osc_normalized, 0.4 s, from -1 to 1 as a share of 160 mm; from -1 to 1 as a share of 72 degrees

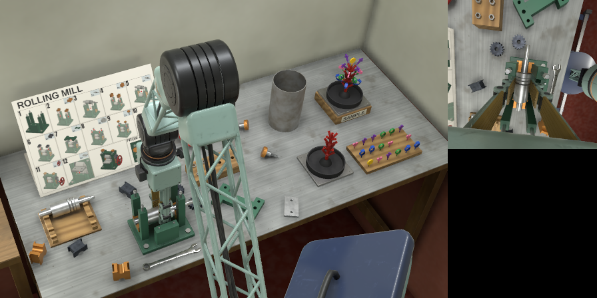R -30 -597 75, 0 0 -100, 4 100 0, 40. Base. Camera 411 469 1611, -34 -58 -74, -88 47 4

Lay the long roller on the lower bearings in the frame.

[0.001, -0.001, -0.025, 0.000, 0.000, 0.000, 0.37, 0.000, 0.000, 0.000]
